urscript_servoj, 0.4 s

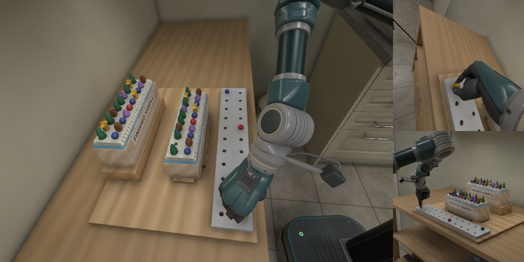R joints -64 146 49 119 -124 31 -116, 486 -6 55, 1 1 -100, 74 67 1, 0, tips 15 36 124, 16 57 125, 7 43 72, -10 40 64, -21 39 58. Torso joints 667. Camera 549 145 518, 7 -66 -75, -100 1 -10
servoj([-1.1252, 2.5475, 0.8467, 2.0856, -2.1567, 0.5488, -2.0250])
rq_move(255)
set_thumb([0.015, 0.036, 0.124])
set_index([0.016, 0.057, 0.125])
set_middle([0.007, 0.043, 0.072])
set_ring([-0.010, 0.040, 0.064])
set_little([-0.021, 0.039, 0.058])
set_torso([0.667])

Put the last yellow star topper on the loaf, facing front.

servoj([-1.1157, 2.5482, 0.8446, 2.0871, -2.1456, 0.5465, -2.0305])
set_thumb([0.016, 0.048, 0.120])
set_index([0.017, 0.046, 0.122])
set_middle([0.007, 0.043, 0.068])
set_ring([-0.010, 0.040, 0.061])
set_little([-0.020, 0.040, 0.055])
